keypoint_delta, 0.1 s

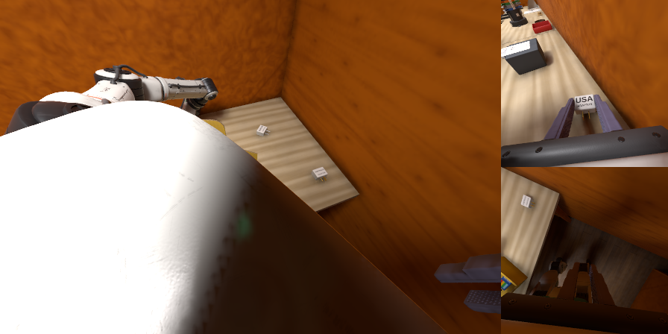R 279 268 -3, 0 100 0, 57 0 -82, 24. L -364 507 595, -79 62 -2, -3 0 100, 45. Base. Head 50 55. Camera 1346, 0 82 57, 100 0 0

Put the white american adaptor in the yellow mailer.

R498499501501500500501500500 L515463476517514508505511521
